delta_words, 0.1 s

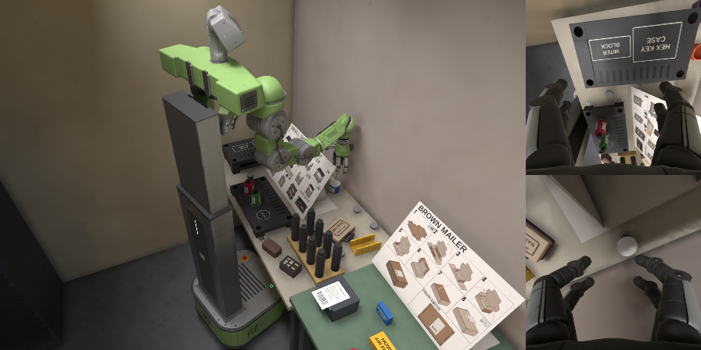R 356 1113 1458, 0 100 -1, 0 1 100, 62, tips 18 -39 146, 18 39 147, -18 39 146, -18 -39 146. L -126 1021 1760, 0 100 0, 97 0 24, 126, tips 18 74 147, 18 -74 147, -18 -74 147, -18 74 147. Base. Camera 2022, -2 62 78, 100 3 0

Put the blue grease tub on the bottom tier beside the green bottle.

R right 10 down 30 away 1 tipaway 0t500500500i500501500m500500500r500500500 L right 0 B500500500
